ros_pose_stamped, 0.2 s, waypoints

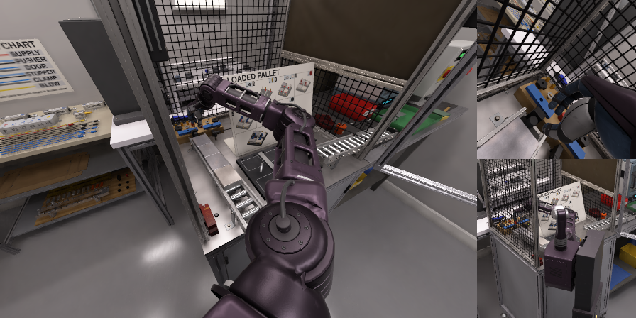R 523 -486 116, 13 -3 -99, 96 -26 13, 20, tips 12 23 104, 20 56 105, 5 56 105, -8 34 55, -18 33 50. Base. Head -60 43. Camera 91 -75 450, 36 -63 -68, -87 -50 0
pose: {position: {x: 0.5228, y: -0.4856, z: 0.1156}, orientation: {x: 0.793, y: 0.606, z: 0.043, w: 0.052}}
gripper: {position: 0.0200}
thumb: {thumb_x: 0.0122, thumb_y: 0.0235, thumb_z: 0.1043}
index: {index_x: 0.0204, index_y: 0.0560, index_z: 0.1049}
middle: {middle_x: 0.0055, middle_y: 0.0560, middle_z: 0.1050}
ring: {ring_x: -0.0083, ring_y: 0.0340, ring_z: 0.0555}
little: {little_x: -0.0178, little_y: 0.0326, little_z: 0.0499}
base: {forward: 0.0000, left: 0.0000, turn_left: 0.000}
head: {pan: -1.050, tilt: 0.751}

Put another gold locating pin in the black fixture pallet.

pose: {position: {x: 0.6039, y: -0.5320, z: 0.1001}, orientation: {x: 0.858, y: 0.503, z: 0.049, w: 0.089}}
gripper: {position: 0.0198}
thumb: {thumb_x: 0.0122, thumb_y: 0.0233, thumb_z: 0.1043}
ring: {ring_x: -0.0084, ring_y: 0.0341, ring_z: 0.0556}
little: {little_x: -0.0177, little_y: 0.0326, little_z: 0.0497}
base: {forward: 0.0000, left: -0.0002, turn_left: -0.001}
